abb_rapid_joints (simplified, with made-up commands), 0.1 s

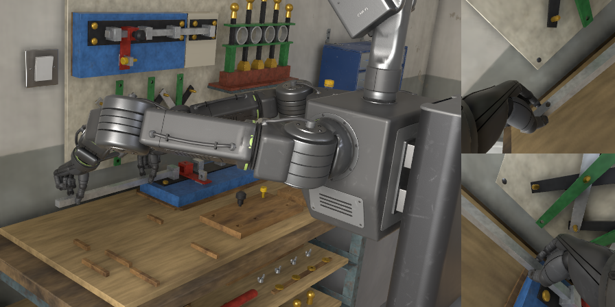R joints 88 6 -105 60 60 -55 68, 676 6 76, 2 0 -100, 100 1 2, 4, tips 13 27 104, 13 50 105, 5 38 53, -9 35 47, -18 35 43. L joints 97 38 -119 76 67 -40 56, 675 240 77, 2 1 -100, -100 -1 -2, 4, tips 13 -28 104, 14 -51 105, 5 -38 53, -9 -35 47, -18 -35 43. Torso joints 704. Base. Camera -435 1039 636, 60 -74 -30, -76 -65 9
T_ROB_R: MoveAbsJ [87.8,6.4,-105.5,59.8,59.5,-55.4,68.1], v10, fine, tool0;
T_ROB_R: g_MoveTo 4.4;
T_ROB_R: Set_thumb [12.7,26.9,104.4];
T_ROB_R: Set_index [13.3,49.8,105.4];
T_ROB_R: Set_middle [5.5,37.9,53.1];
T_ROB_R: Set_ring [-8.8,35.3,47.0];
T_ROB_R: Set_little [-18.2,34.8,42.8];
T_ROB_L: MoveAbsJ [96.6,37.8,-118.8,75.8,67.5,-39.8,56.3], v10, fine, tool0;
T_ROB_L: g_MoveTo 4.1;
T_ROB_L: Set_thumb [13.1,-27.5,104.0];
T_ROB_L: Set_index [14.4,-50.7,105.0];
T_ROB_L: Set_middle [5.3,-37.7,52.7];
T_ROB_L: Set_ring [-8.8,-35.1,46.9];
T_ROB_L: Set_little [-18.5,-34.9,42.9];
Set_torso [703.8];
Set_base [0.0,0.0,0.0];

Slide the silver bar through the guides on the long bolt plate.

T_ROB_R: MoveAbsJ [88.3,10.5,-105.3,63.6,59.1,-55.1,67.9], v200, fine, tool0;
T_ROB_R: g_MoveTo 0.0;
T_ROB_R: Set_thumb [14.7,45.1,97.8];
T_ROB_R: Set_index [16.9,31.2,97.6];
T_ROB_R: Set_middle [5.5,37.9,53.0];
T_ROB_R: Set_ring [-9.0,35.5,46.7];
T_ROB_R: Set_little [-17.7,34.4,43.0];
T_ROB_L: MoveAbsJ [96.4,35.5,-118.2,76.4,65.6,-41.4,59.8], v100, fine, tool0;
T_ROB_L: g_MoveTo 0.0;
T_ROB_L: Set_thumb [16.1,-44.5,98.0];
T_ROB_L: Set_index [16.4,-33.7,97.9];
T_ROB_L: Set_middle [5.3,-37.2,53.4];
T_ROB_L: Set_ring [-8.8,-36.0,46.9];
T_ROB_L: Set_little [-18.0,-34.5,43.3];
